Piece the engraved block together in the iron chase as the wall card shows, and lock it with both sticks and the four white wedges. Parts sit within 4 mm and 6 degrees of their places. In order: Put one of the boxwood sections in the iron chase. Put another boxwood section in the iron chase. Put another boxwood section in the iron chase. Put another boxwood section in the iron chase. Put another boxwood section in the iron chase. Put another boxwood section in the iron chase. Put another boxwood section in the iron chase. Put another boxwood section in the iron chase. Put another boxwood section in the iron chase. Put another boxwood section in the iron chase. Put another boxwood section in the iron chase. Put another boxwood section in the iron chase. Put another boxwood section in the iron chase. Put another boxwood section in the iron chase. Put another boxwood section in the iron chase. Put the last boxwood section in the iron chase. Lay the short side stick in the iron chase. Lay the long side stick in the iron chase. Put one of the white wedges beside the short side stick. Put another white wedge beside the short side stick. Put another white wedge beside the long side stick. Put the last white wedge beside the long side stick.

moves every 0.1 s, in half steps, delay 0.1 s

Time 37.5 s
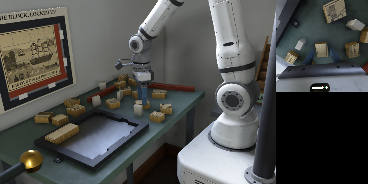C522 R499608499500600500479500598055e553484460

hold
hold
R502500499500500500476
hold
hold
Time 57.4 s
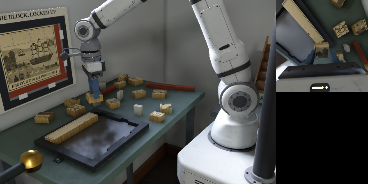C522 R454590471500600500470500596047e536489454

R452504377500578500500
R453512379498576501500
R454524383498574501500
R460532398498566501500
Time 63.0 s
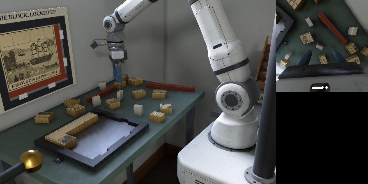C522 R474592526499600499475501597072e539491473

R543502616502470499500
R543506614502470499500
R541512611500472500500
R539520605500474500500
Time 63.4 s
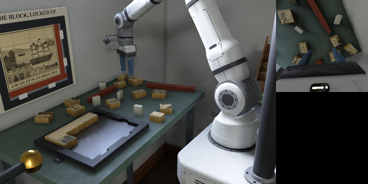C522 R484593551500600500454500589072e539496485

R531526584502478499500
R522526560502484499500
R512520532502492499500
R503514514503496501500
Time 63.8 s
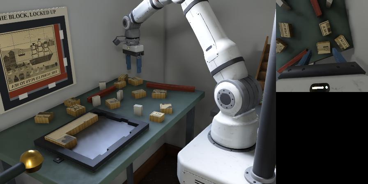C522 R491598569500600499440501580072e539503497

R501508502
R500504500500500500500
R500502500
hold
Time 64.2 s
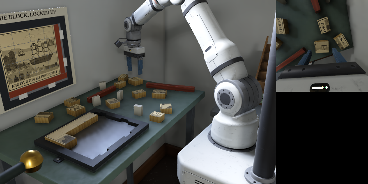C522 R492600571500600500438500579072e538504499

hold
hold
hold
R502512499
R502526499
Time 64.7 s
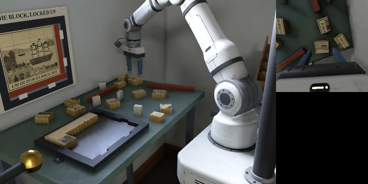C522 R492600571500600500438500579072e538504499

R502534499
R502534499
R502530499
R500524500
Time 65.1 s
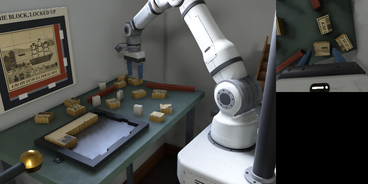C522 R492606571500600500438500579072e537506500

R500512500
R500504500
hold
hold
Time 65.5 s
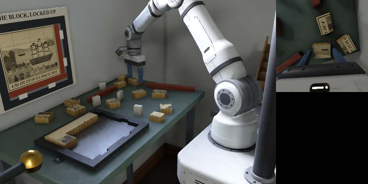C522 R492610571500600500438500579072e537507501

R500498500500500500476
hold
hold
hold
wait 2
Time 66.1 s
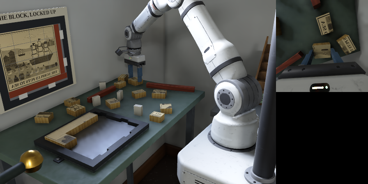C522 R492610571500600500438500579058e537507501

R500488500
R500468500
R500444496500498500500
R498422488500496500500
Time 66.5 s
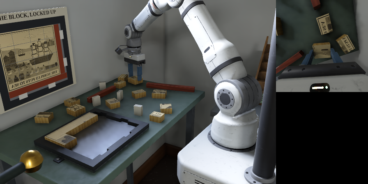C522 R492607571500600500438500579057e537506501

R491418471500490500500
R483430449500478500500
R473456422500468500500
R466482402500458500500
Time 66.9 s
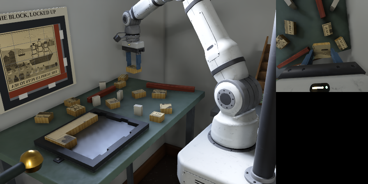C522 R490591565500600500432500573057e540499493

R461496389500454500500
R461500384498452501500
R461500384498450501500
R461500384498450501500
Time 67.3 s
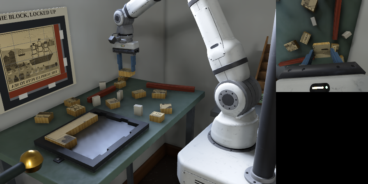C522 R482589542500600501412500547048e541493479

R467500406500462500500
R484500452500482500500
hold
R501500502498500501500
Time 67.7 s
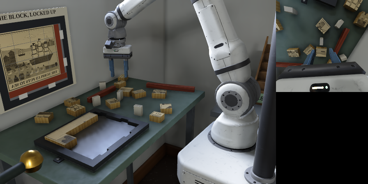C522 R475589523500600501402500521048e542490470

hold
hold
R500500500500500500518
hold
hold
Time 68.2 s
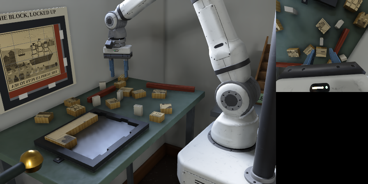C522 R475589523500600500402500521048e542490471

hold
hold
hold
hold
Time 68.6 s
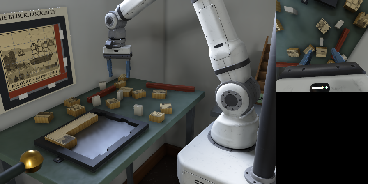C522 R475589523500600500402500521066e542490470

hold
R502506506500502500504
R506514515500504500500
R515524535500510500500
R521530550500516500500
R522534554500518500500
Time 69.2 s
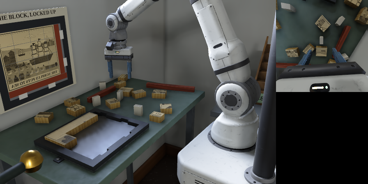C522 R477592527500600500403500525070e541491473

R518534549500516500500
R512526532500510500500
R506516515
R501508504
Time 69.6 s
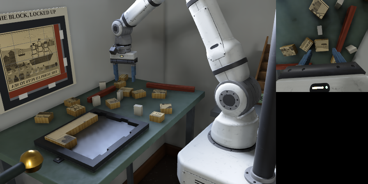C522 R481599537500600500406500535070e539494479

R501504502
R500502500
hold
hold
R502514499
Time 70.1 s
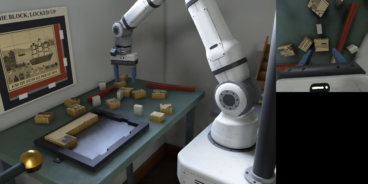C522 R481600537500600500407500535070e538494480

R502528499
R500536500
R500534500
R502530499
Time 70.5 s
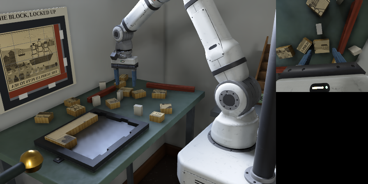C522 R481605537500600500407500535070e537495482

R502524499
R500514500
hold
hold
